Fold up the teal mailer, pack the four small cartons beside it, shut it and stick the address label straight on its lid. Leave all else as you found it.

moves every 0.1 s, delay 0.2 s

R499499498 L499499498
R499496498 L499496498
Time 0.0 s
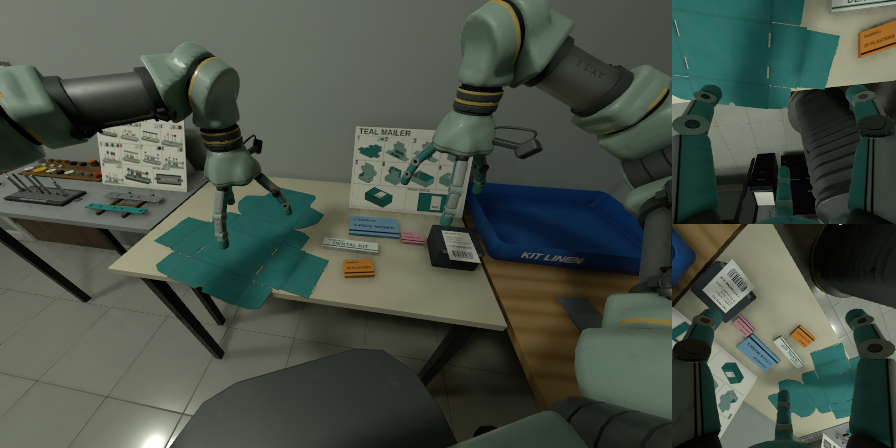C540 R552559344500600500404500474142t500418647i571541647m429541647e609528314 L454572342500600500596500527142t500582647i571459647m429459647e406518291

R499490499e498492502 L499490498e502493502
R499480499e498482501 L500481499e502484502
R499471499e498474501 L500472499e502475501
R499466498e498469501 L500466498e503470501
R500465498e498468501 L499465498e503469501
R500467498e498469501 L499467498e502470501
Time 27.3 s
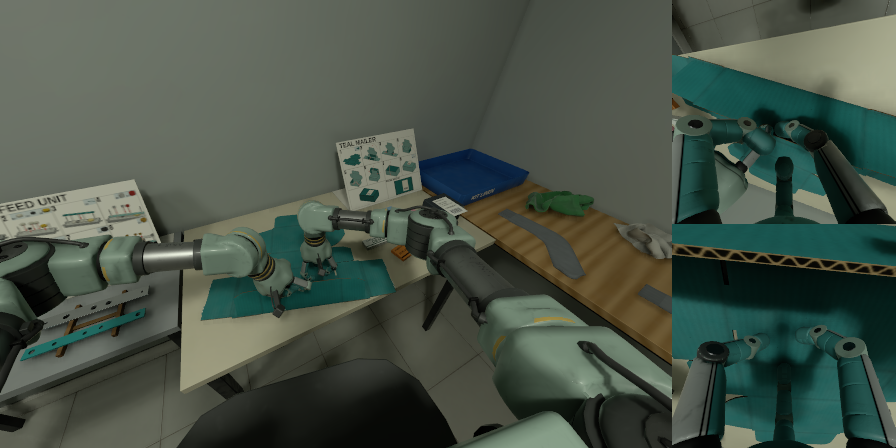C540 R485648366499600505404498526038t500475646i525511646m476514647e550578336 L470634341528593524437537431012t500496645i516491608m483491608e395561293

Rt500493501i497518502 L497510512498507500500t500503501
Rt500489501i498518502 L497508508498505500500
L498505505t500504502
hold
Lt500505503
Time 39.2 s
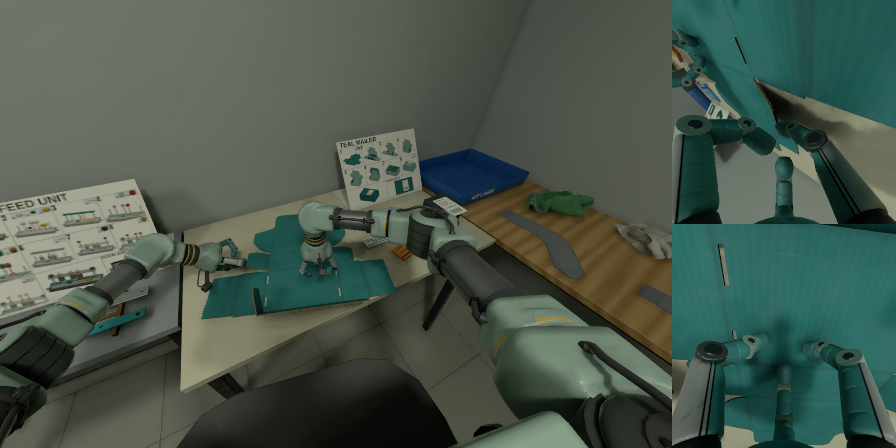C540 R486647366499600505404498526040t500472646i522516646m476514647e551578336 L423642372556570544445572457012t500495644i516491608m483491608e387589276

Rt500502502i514493500 L516485503
Rt500500502i505496502 L517487503497500503500t500503502e504485511
L519488503497500504500t500505503
Rt500496500i481508502 L523489504497500504500t500506504
Rt500495499i482508502 L527492504497500504500t500507504
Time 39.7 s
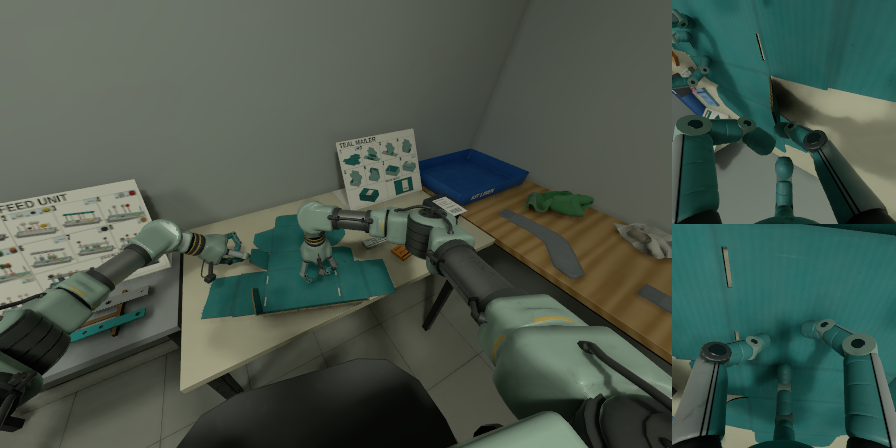C540 R486647366500600505404499527045t500473647i537506645m476514647e550578336 L428637373552575540440566454013t500495644i516491608m483491608e387583280

Rt500495499i482509503 L532495505496500505500t500508504
Rt500495500i482509502 L536498506495500506500t500509505
Rt500496501i487512502 L539502507494501508500
Rt500498502i493515502 L540506507493501509500t500511506
Rt500502502i510505500 L539512507493500510500t500512507
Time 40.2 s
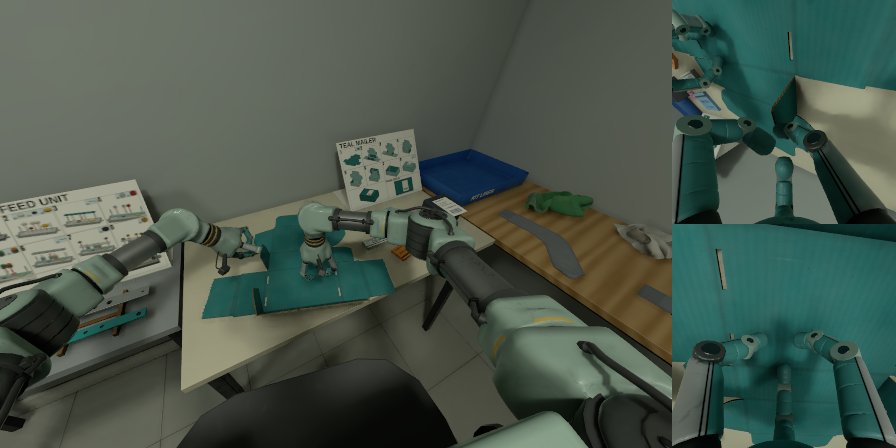C540 R485648366498600504403497526035t500470645i516511646m476514647e550579337 L439634375547580537437560451013t500494643i516491608m483491608e391578287

Rt500503503i513501500 L536517507493500510500t500513507
Ri515497499 L532516506494500508500t500506503
Rt500501504i518497499 L526518504494500507500t500502502
Rt500499504i510500500 L519517503496500505500t500501501
Rt500496503i499503501 L514516502497500504500t500499500
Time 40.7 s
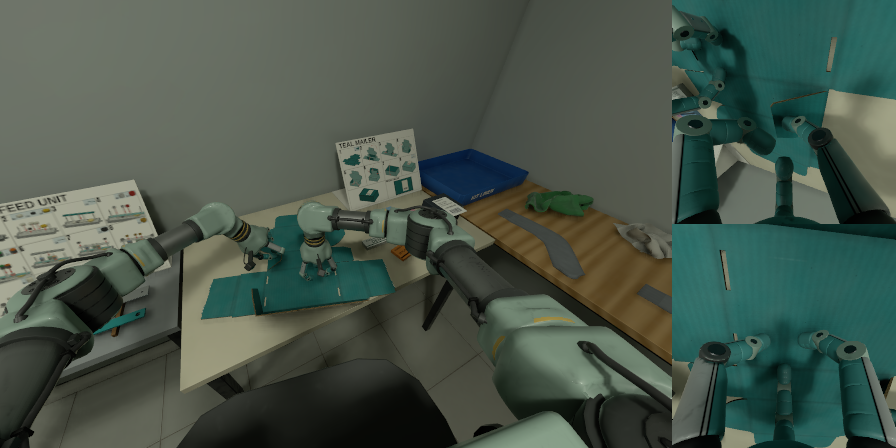C540 R485648366500600504404499527040t500474647i529511645m476514647e549578336 L451640377538588529430547446014t500507650i516491608m483491608e403577296

Rt500494502i492503502 L508512501t500497499
Rt500492500i492502501 L504507501
Rt500491498 Lt500497499
Rt500491497i496501500 Lt500498499
Rt500493498i493503501
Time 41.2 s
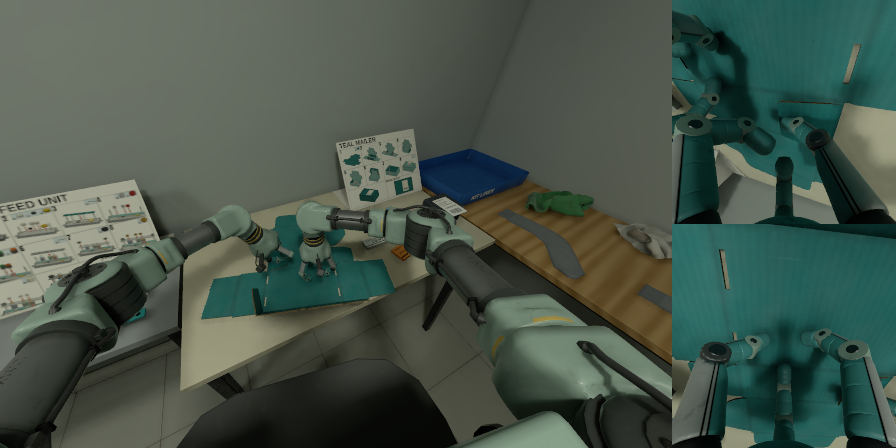C540 R485648366500600504404499527042t500472647i527513646m476514647e549578336 L455644377535590526428543445012t500504649i516491608m483491608e408578298

Rt500497500i491506503 Lt500499499
Rt500504502i487508502 Lt500498498
Rt500504502i484509501m500499500 Lt500498498
Ri485510501 Lt500498498
hold
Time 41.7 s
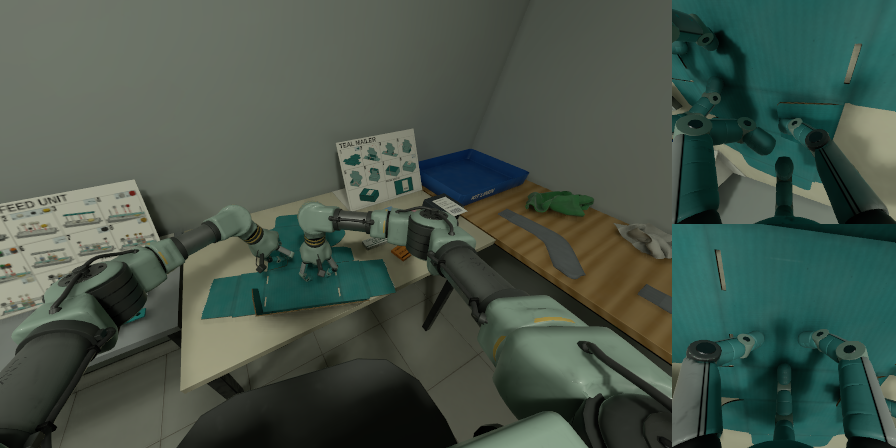C540 R485648365498600504403497526042t500468646i522514646m475514646e550578336 L455644377535590526428543445009t500500647i516491608m483491608e408578298

Ri515496501
Ri519492500
Ri518491499 L489490498502500497500
Ri520493499 L472475495505500493500t500501501
Ri519498500 L452467490508501490500e450494472
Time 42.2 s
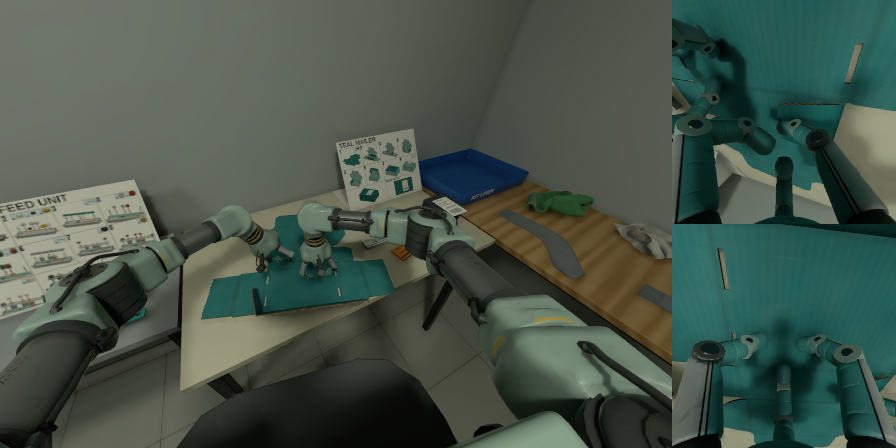C540 R485648366499600504404498527041t500470645i525511645m475514646e549578336 L455644377535590526429544445010t500499645i516491608m483491608e408578297

Ri512504502m500501500 L438470486508504489500
Ri487508502 L432481480506509492500
Ri483509503 L431492474503514496500
Ri483509503 L434501466500518501500
Ri483509503 L438506458498522506500
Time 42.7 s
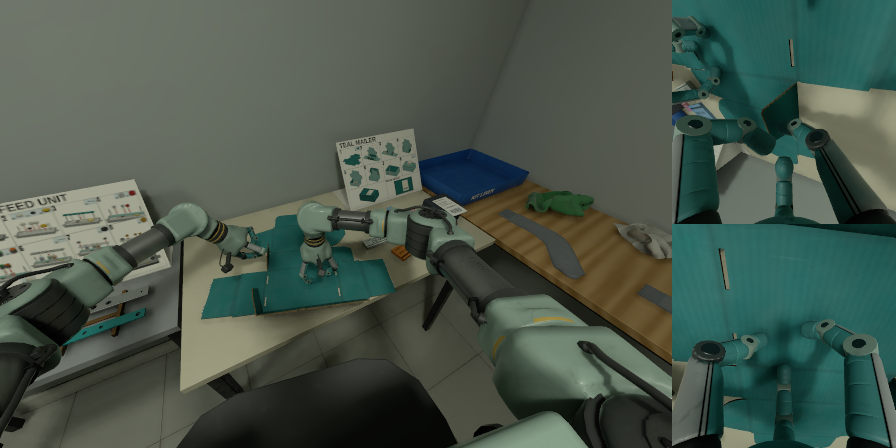C540 R485648366499600504404498526045t500470646i532508645m476515646e550578336 L433634371547583531431556455009t500500646i516491608m483491608e390577285

Ri483509501m500499500 L443509452496524509500
Ri487511501 L445510449496526511500
L446515451496523510500e481496480
L447523455496518508500
Ri519492500 L457524465497511506500
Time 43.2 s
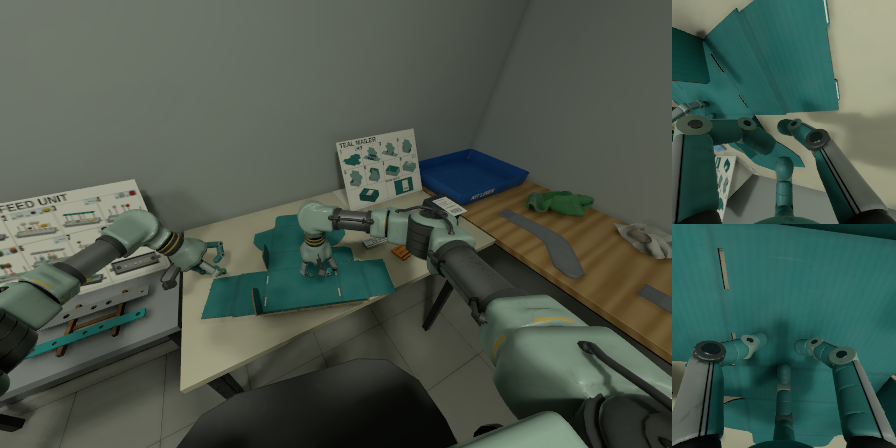C540 R485648366499600504403498526036t500470646i511516646m475514646e550578336 L412637355546588515416548475009t500500646i516491608m483491608e382577277

Ri517491499 L474517479
Ri517491498
Ri518492498
Ri512500500 L500500499
Ri501505503m500501501
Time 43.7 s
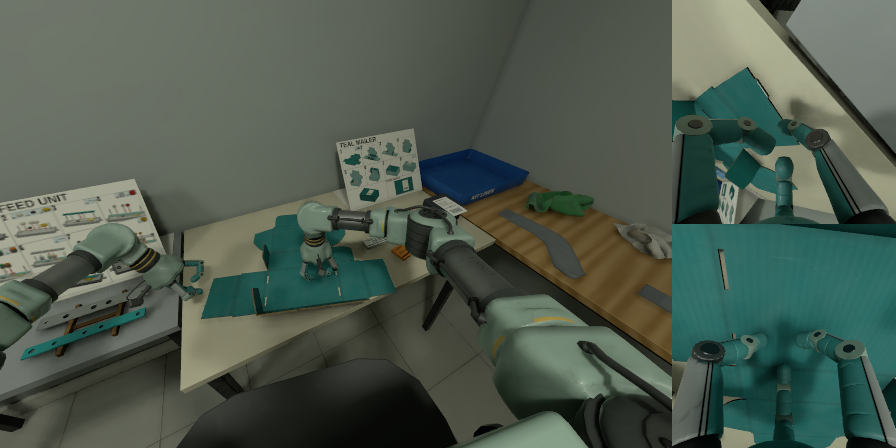C540 R485648366500600505404499527041t500470645i527507644m475514646e550578336 L399644344541591507411542485009t500500646i516491608m483491608e377578271

hold
Ri485510503 L501503501
Ri483509503 L501510503500501500500
Ri483509502 L503513504
Ri486511501m500500499 L506513504
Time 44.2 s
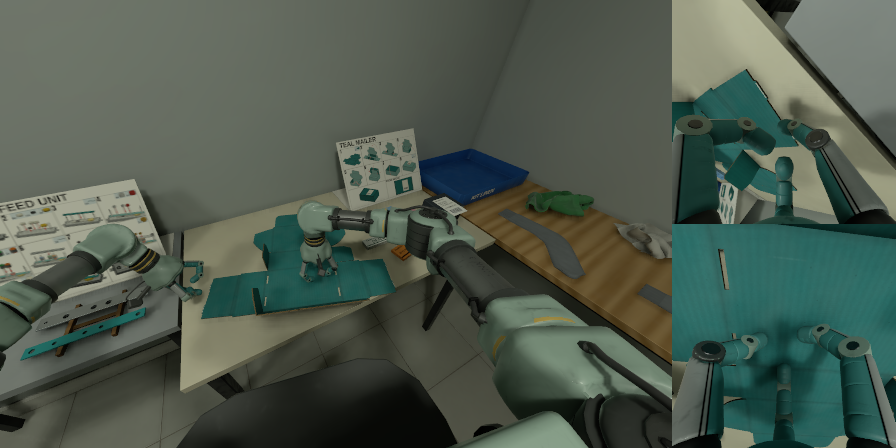C540 R485647366499600504404498526039t500470645i523511645m476514647e550578336 L398645344541591507410542485009t500500646i516491608m483491608e377578271

Ri494512502 L509509503
Ri502513503 L510505502
Ri518497501 L510501501
Ri519492500 L510500501
Ri518492499 L508498501t500501501
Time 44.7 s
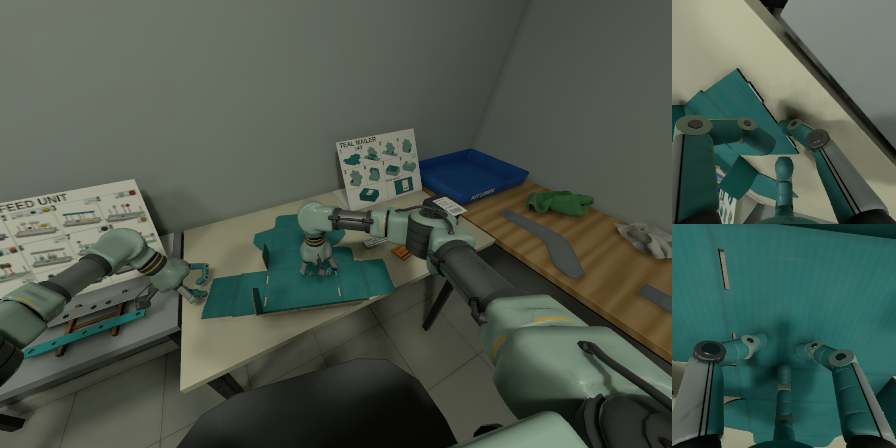C540 R485647366499600504404498526036t500470645i511517645m476514646e550578336 L400649345541591507410542486010t500499646i516491608m483491608e379580272

Ri521493499 L506495501
Ri519499501m500500501 L505494501501500495500
Ri513506503 L503494500502500487500
L501495500503500480500
Ri483509503 L500496500503500476500
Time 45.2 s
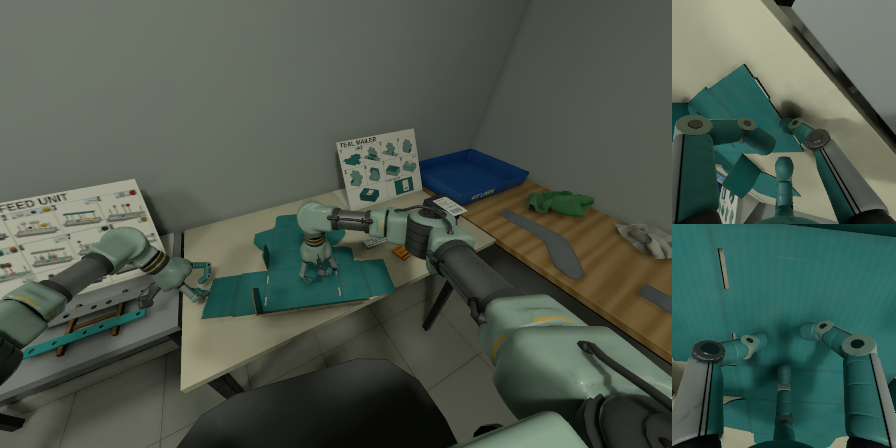C540 R485648366500600505404499527046t500470645i535507644m476514646e550578336 L402647345545589507412545486011t500503648i516491608m483491608e379581272

Rm498500500 L500495500504500477500t500495498
Ri483509503 L502495500504500479500t500494497
Ri483509503m499500500 L503494500504500481500e517516512
Ri486511501 L505493501503500481500t500493496e522514517
Ri493513502m501500500 L506492501503500482500e525512521
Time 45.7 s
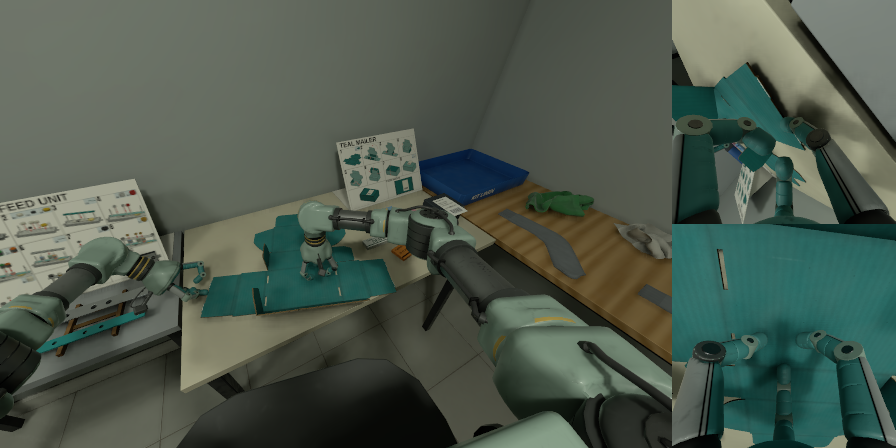C540 R485647366499600504404498526039t500470646i520512646m475514647e551578336 L401646345568573511428569488011t500503648i516491608m483491608e382586273

Ri511502500 L508492501502501483500t500494497e527505524
Ri516496500 L510492500502501486500e522503521
Ri518492499 L512491501502501489500
Ri520493499 L514490501501500492500t500501500
Ri521497500 L516490501
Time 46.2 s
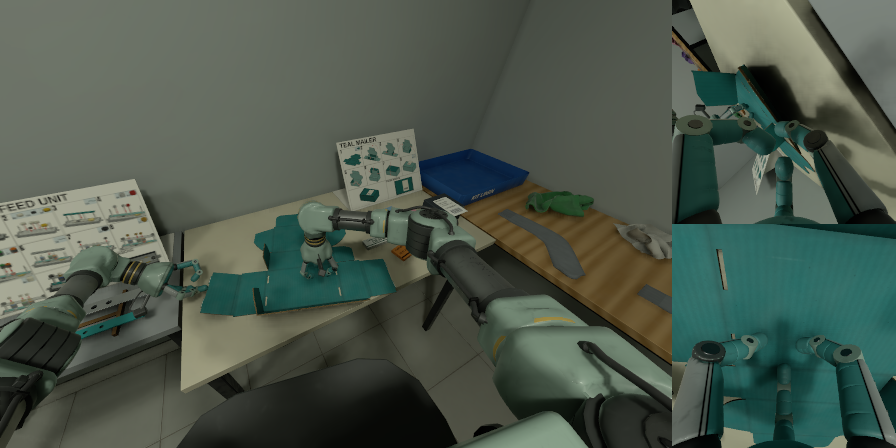C540 R486648366500600505404498527040t500470645i523511645m475514647e550578336 L402642345581557513444582491013t500495644i516491608m483491608e390588280

Ri514504502 L518490502500500498500t500503502
L520490502t500504503e496510489
Ri483509504 L520488502t500507505e497511490
L520486502e498511491
L518486502t500510507e499509493
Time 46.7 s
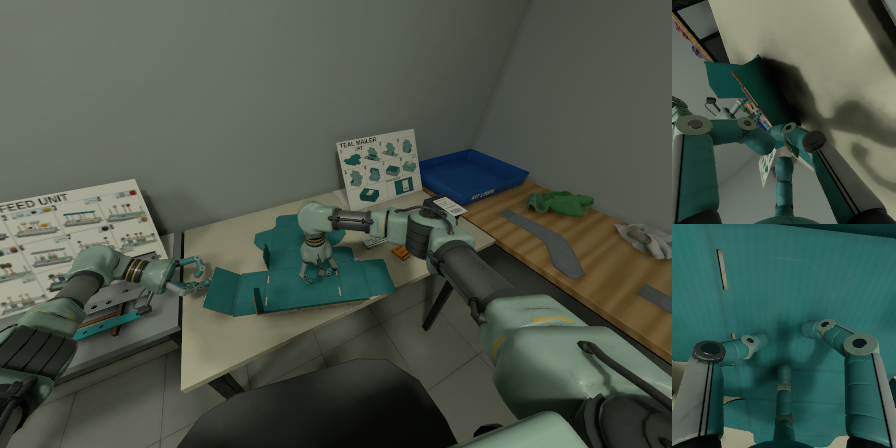C540 R486648366500600505404498527048t500471645i537507644m475514647e550578336 L407638346583553514447585491015t500491641i516491608m483491608e388590277

Ri483509503 L517487502t500511507
Ri482509502 L514490501t500511506
Ri482509501 Lt500512507
Lt500513507
Ri505506499
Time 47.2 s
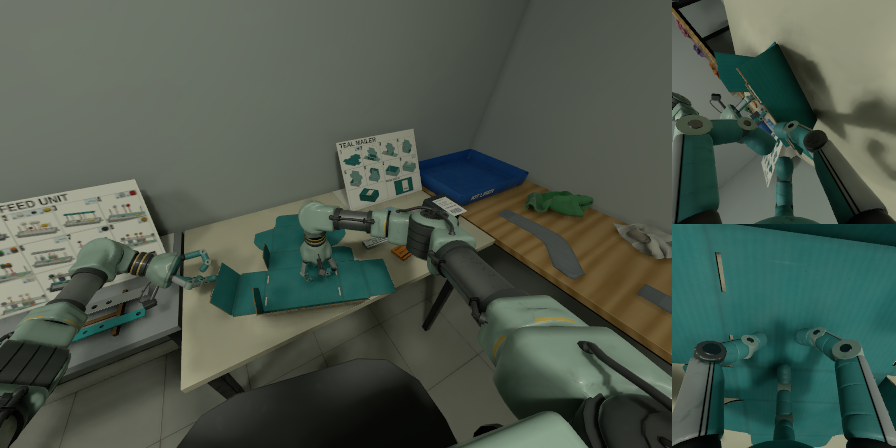C540 R485647366497600503403497526038t500470646i521510647m476514647e551578336 L412632347584553514447585492012t500497644i516491608m483491608e386593273

Ri510504499 Lt500512506
Ri511502498 Lt500512506
Ri514502499 Lt500512506
Ri516503501m499500500 Lt500512506
Ri513503503m498499500 Lt500512506
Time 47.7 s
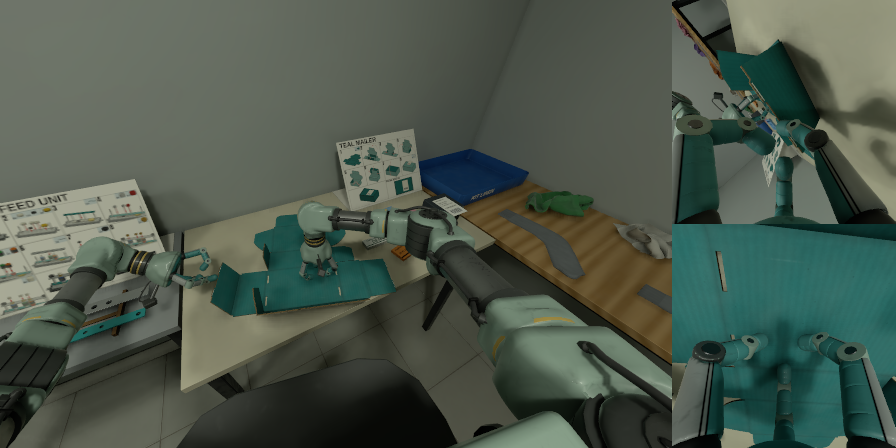C540 R485648366499600504404498527041t500471645i526514644m476514646e550578336 L412632347584553514448585492010t500499646i516491608m483491608e386593273

L494507498499500503500t500513506
Ri489500503m499500501 L481512496499500507500
Ri487503502 L470520495498500512500
Ri485506502m501501500 L466526494498501516500
Ri483509502 L472530495497501518500
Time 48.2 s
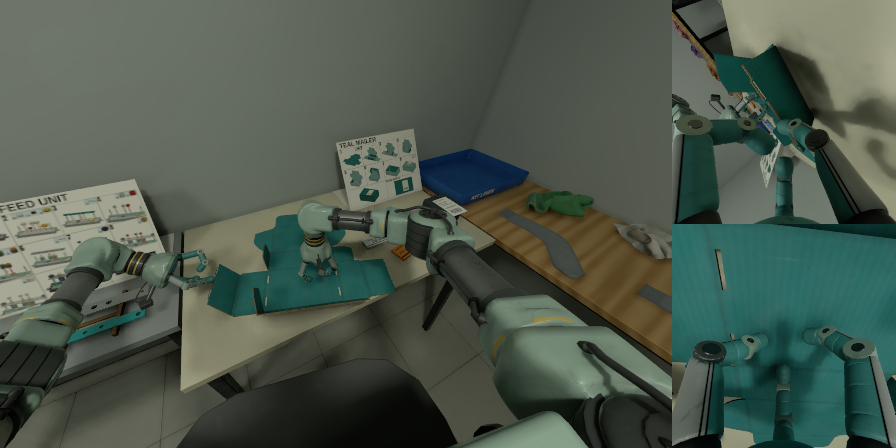C540 R485648366498600504404497526045t500470646i530513646m475514647e550578336 L407634346581557514443582491011t500502648i516491608m483491608e385592273

Ri483509501 L482531497497500519500t500502501
Ri486508501 L496525499t500492496
L510519501499500506500t500490495
L521511503500500499500t500491496
Ri519492500 L529506504501500495500
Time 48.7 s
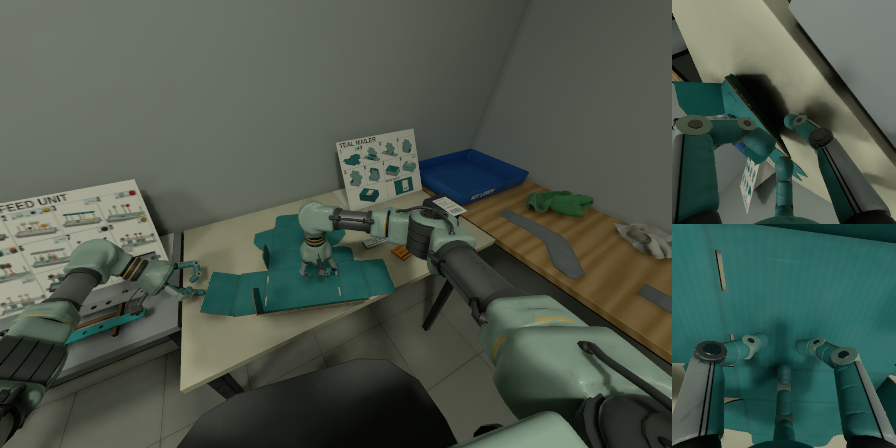C540 R485648366498600504404497526036t500471645i511518646m476514647e550578336 L400646345568572511428569489012t500504649i516491608m483491608e386592274

Ri517491498 L530501504501500492500
L529499504501500491500
Ri519493498 L524493503502500489500
Ri508501501m500499500 L519486502502500487500
Ri499506503m499499501 L516480502502500487500
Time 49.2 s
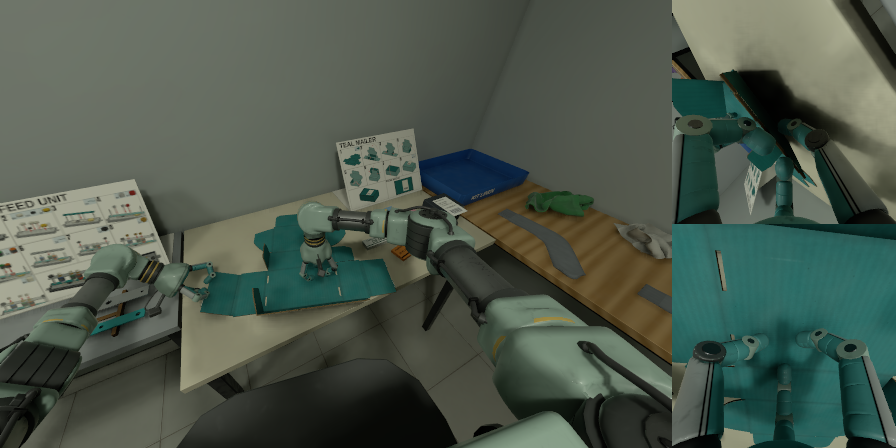C540 R485648366500600505404498527041t500472645i528508644m476515646e550578336 L411647347575565512435576490009t500500647i516491608m484491607e389596274

Ri488511504 L514473502502500488500
Ri483509503m499498502 L517469502501500491500t500495497m500500501
Ri483509502 L520465503i501500501
Ri485510501m498500501 L524462503t500492496i501501501e492493496
Ri493512502m498502500 L527460504t500487494e492491497
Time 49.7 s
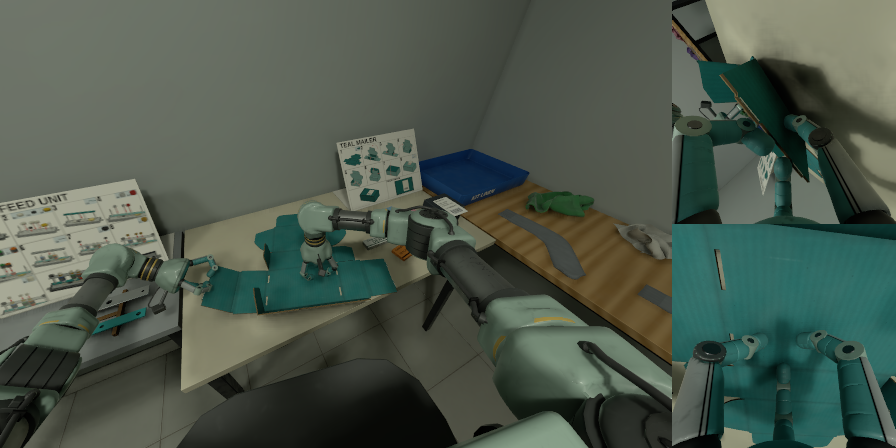C540 R486648366499600505404498526037t500470646i519512646m476513647e551578336 L415637347582555514446584491016t500509650i516490608m484489608e388596273

Ri506511503m498504499 L531459504t500486493
Ri519505504m498505499 L536460505t500485493m499502500
Ri522495503m499503499 L540461506t500487494i501502501m499503500
Ri522494502m501500499 L542464506t500486493
Ri523494502m501498500 L546470506
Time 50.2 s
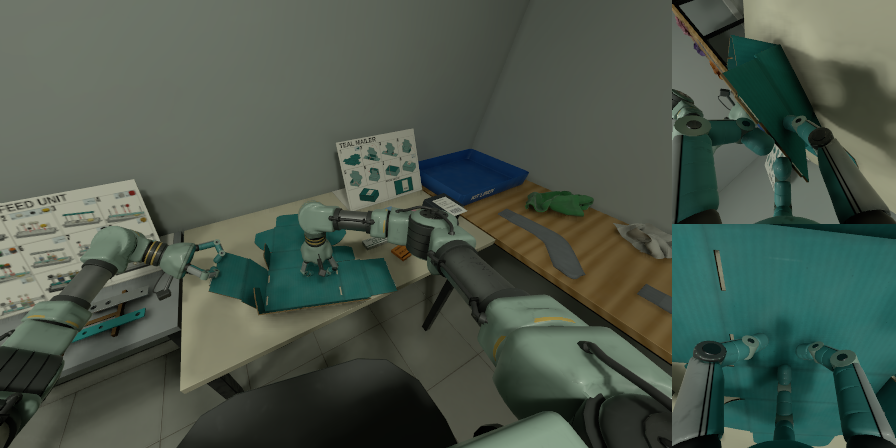C540 R485648366499600505404498527039t500471645i514518645m474517646e550578336 L427623349583555513446584491016t500508651i517490609m484489608e385593271

L551477507i499500500m499504499
L552485507i499499500
Ri500503502 L549493507t500481490m500505498
Ri496506503 L535500504500500499500t500491494m501500499
Ri492508503 L521502502t500493495m501498500
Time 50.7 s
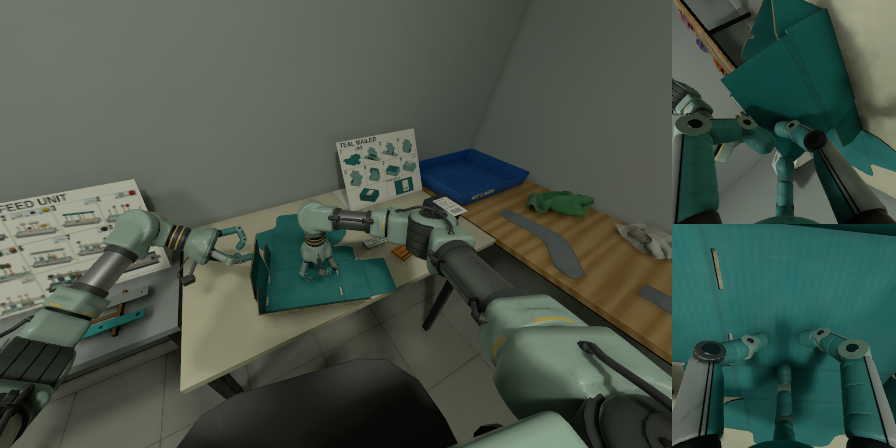C540 R485648366499600505404498527042t500471645i527511645m475515646e550578336 L445614352583554513447584491014t500493643i516491609m483492608e388594275

Ri489510502 L509501501t500498498
Ri488512502 Lt500501500
Ri490514502 Lt500503501
Ri497514503 Lt500504502
Lt500505503
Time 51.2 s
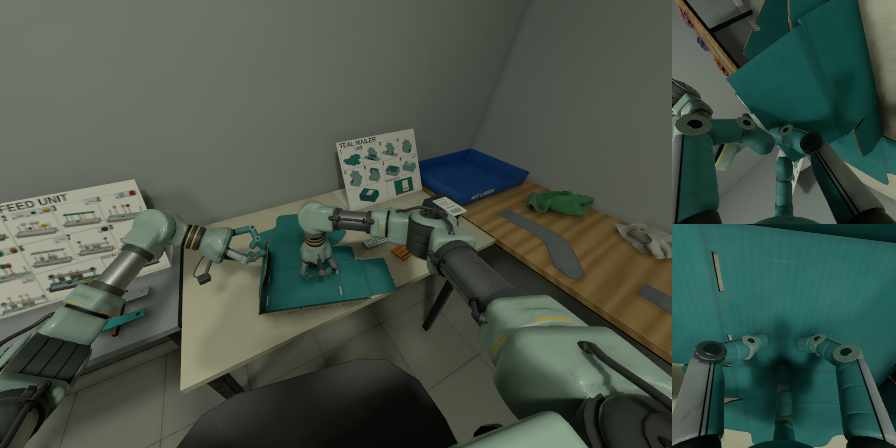C540 R485648366499600504403497526037t500471645i517515646m475515646e550578336 L450615353584553513448585492018t500488639i516490609m484490608e390595277

Lt500503502
Lt500504504
Lt500505504
L496498500t500506505
L484493499500499500500t500508505
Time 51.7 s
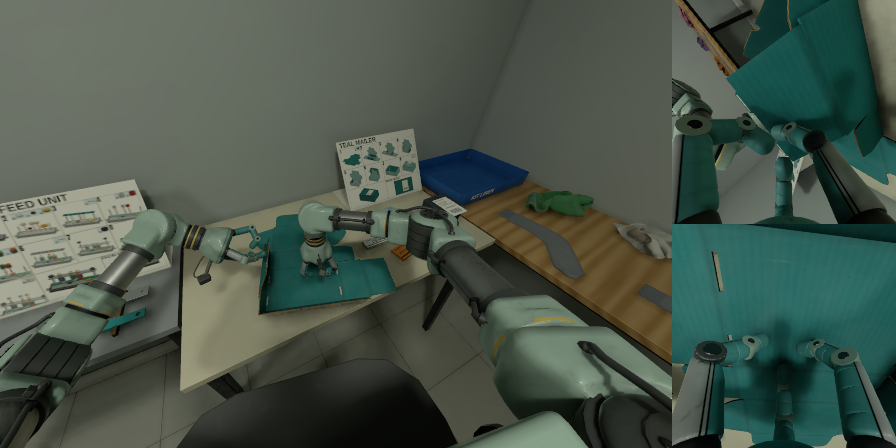C540 R485648366498600505403497526037t500472645i514517646m475515646e550578336 L450615353584553513448585492014t500492642i516490609m484490608e390595277

L472488497t500509505
L463483495t500508504
L459479494
L457476494
L466478494498498504500t500499500
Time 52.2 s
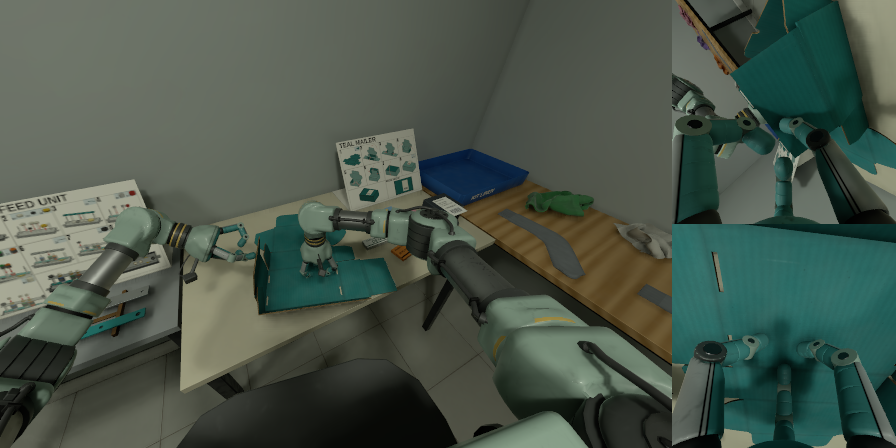C540 R485648366498600505404497526037t500472645i513518646m475515646e550578336 L440611352584553514448585491012t500504649i516490609m484490608e386591274

L486485495495494512500t500497498
L505492496491490520500t500496498
L518497498489487526500
L522499499488486528500t500498499
L524500499487485529500
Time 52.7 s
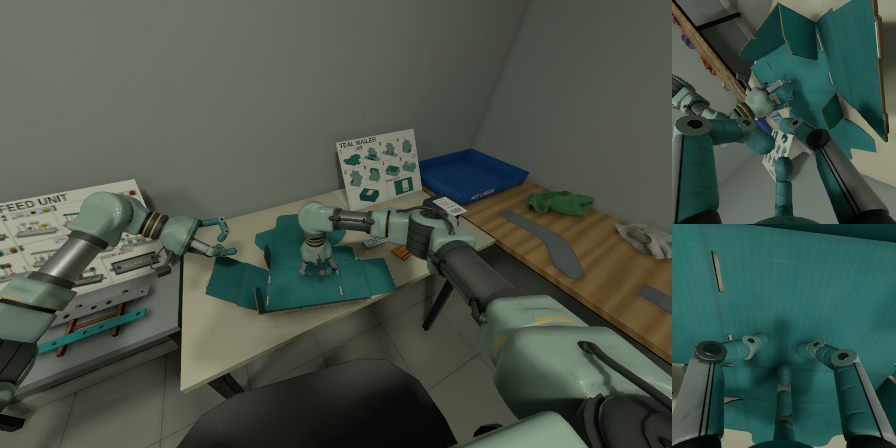C540 R485648366499600505404497526037t500471645i513519646m475515646e550578336 L434606350572567516436574480010t500501647i516490609m484490608e380583273

L524501499487485528500
L524501499487485528500
L524501499487485528500
L524501499487485529500
L524501499487485529500
